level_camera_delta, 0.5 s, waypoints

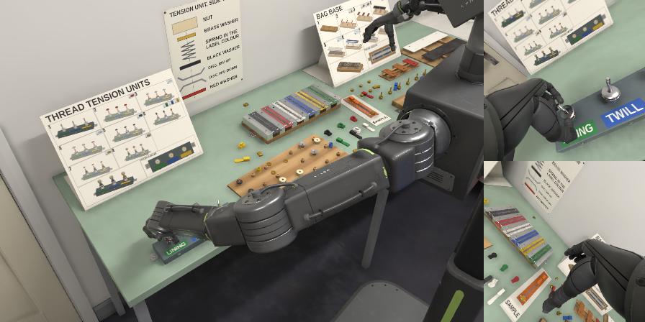R 419 642 1303, 0 100 0, -72 0 69, 81, tips 13 -10 103, 18 89 104, 3 90 105, -11 90 102, -24 88 86. L -231 888 734, 15 98 11, 69 -2 -72, 18, tips 13 -18 91, 14 -60 91, 6 -37 61, -9 -36 52, -18 -33 48. Base. Camera 933, -3 65 76, 100 4 0

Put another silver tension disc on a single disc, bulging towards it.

R500500500500500500500 L505454505500500500499t501499499i500499500m500500501r500501502l501501501 B500500500
